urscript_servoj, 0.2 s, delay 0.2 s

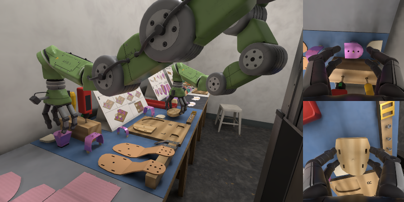R joints 39 -35 78 61 133 130 -70, 354 -420 47, 0 0 -100, -96 28 0, 77, tips 18 -47 147, 18 45 147, -18 44 147, -18 -45 147. L joints -8 51 -4 55 45 -128 -126, 663 121 84, 0 1 -100, 100 1 0, 62, tips 18 39 147, 18 -39 146, -18 -39 146, -18 39 146. Torso joints 713. Base. Camera 120 483 347, 39 -88 -26, -91 -42 4
servoj([0.6829, -0.6085, 1.3528, 1.0668, 2.3182, 2.2720, -1.2231]) # right
rq_move(100) # right
set_thumb([0.018, -0.047, 0.147]) # right
set_index([0.018, 0.045, 0.147]) # right
set_middle([-0.018, 0.044, 0.147]) # right
set_ring([-0.018, -0.045, 0.147]) # right
servoj([-0.1319, 0.8982, -0.0715, 0.9582, 0.7917, -2.2320, -2.2007]) # left
rq_move(130) # left
set_thumb([0.018, 0.039, 0.147]) # left
set_index([0.018, -0.039, 0.146]) # left
set_middle([-0.018, -0.039, 0.146]) # left
set_ring([-0.018, 0.039, 0.146]) # left
set_torso([0.713])
set_base([0.000, 0.000, 0.0000])

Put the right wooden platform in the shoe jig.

servoj([0.4519, -0.5824, 1.2443, 1.2140, 2.2389, 2.3987, -0.4733]) # right
rq_move(130) # right
set_thumb([0.018, -0.031, 0.146]) # right
set_index([0.018, 0.019, 0.143]) # right
set_middle([-0.018, 0.018, 0.143]) # right
set_ring([-0.018, -0.016, 0.142]) # right
set_index([0.018, -0.039, 0.147]) # left
set_middle([-0.018, -0.039, 0.147]) # left
set_ring([-0.018, 0.039, 0.147]) # left
set_base([0.000, 0.000, 0.0002])
